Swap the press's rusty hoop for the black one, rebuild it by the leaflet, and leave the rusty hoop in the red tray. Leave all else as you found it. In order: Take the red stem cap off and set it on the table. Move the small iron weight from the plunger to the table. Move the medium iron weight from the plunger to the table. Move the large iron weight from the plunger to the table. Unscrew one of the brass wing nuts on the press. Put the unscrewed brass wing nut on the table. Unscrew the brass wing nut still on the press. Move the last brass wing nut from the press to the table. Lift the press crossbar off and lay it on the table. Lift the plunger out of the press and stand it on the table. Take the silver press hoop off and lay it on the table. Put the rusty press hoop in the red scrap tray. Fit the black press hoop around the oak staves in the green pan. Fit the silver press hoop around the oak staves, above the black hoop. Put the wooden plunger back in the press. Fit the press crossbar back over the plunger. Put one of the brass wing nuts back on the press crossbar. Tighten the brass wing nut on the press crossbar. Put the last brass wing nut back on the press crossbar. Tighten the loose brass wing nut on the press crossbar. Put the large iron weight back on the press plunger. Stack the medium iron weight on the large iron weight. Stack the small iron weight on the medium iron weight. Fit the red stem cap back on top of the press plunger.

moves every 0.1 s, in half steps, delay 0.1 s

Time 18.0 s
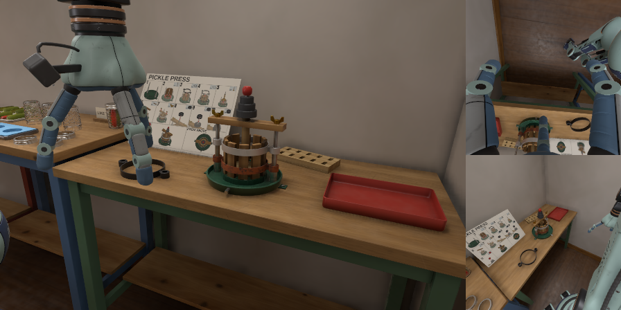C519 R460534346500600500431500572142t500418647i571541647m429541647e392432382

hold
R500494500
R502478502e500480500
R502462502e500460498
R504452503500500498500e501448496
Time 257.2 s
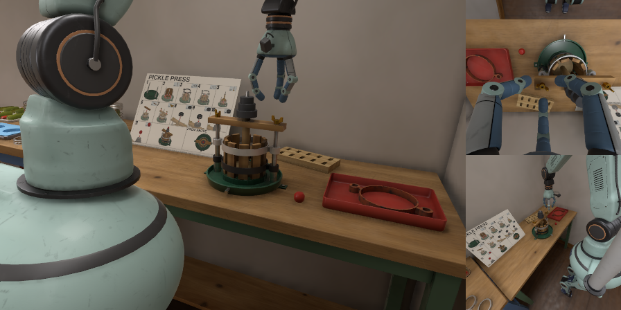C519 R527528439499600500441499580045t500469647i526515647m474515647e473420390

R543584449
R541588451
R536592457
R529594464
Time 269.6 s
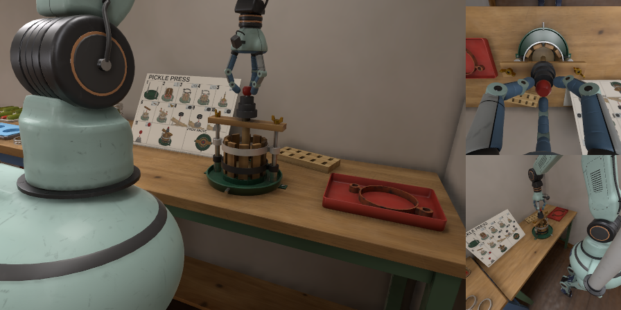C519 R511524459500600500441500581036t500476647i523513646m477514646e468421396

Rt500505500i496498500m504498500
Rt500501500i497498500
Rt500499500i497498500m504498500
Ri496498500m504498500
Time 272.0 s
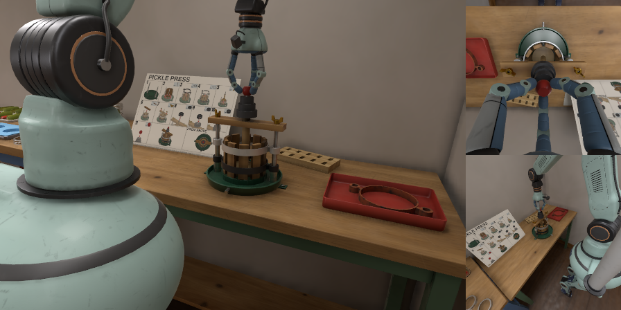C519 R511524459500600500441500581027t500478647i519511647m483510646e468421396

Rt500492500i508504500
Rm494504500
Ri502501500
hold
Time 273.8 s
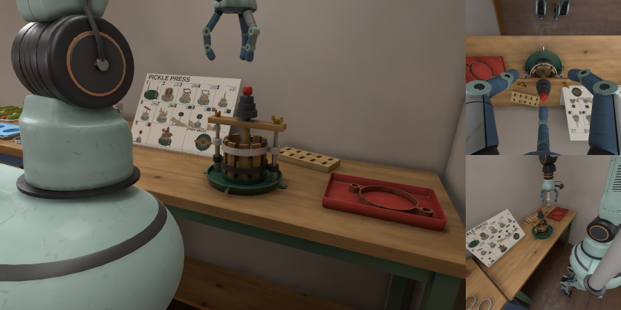C519 R500502434500600501441499581089t500448647i545526647m454526646e452412371

R486498470
hold
hold
R502500502
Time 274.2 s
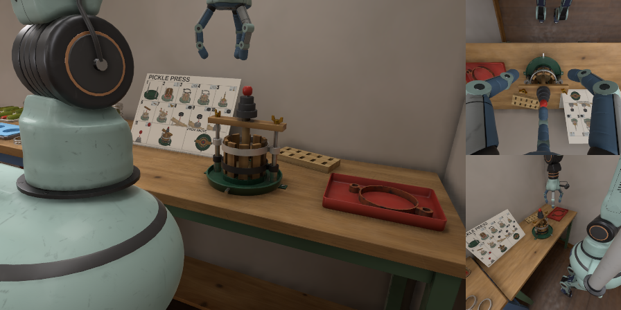C519 R498502429500600500441500581089t500448647i545526647m454526646e447411365

hold
hold
hold
hold
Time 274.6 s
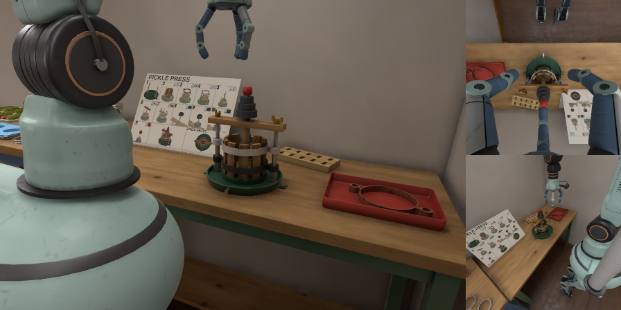C519 R498502429500600500441500581089t500448647i545526647m454526646e447411365

hold
hold
hold
hold
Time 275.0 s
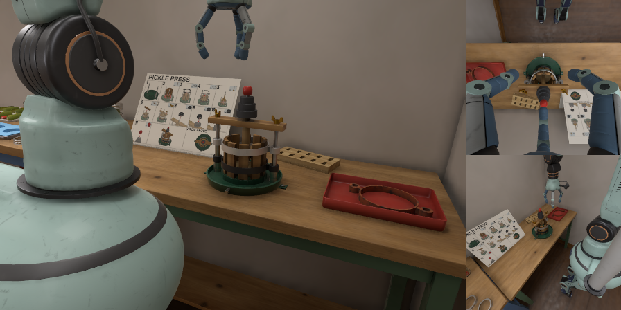C519 R498502429500600500441500581089t500448647i545526647m454526646e447411365

done
